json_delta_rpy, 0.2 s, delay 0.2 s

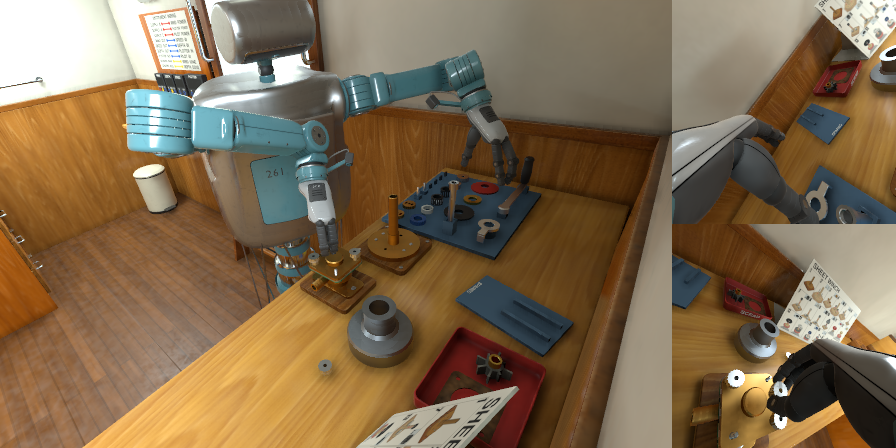R 404 -22 970, 0 -1 -100, 94 -35 0, 17, tips 16 30 124, 24 61 125, 6 62 125. L 444 357 1052, 0 0 -100, -100 0 0, 96, tips 15 12 123, 24 -106 124, 6 -106 125. Base. Camera 959 -231 1397, -78 33 -54, 44 89 -9

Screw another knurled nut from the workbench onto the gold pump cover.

{"right": {"position": {"x": -13.1, "y": 8.9, "z": -4.9}, "rotation": {"roll": 0.1, "pitch": -0.1, "yaw": 9.1}, "grip": 0.02}}
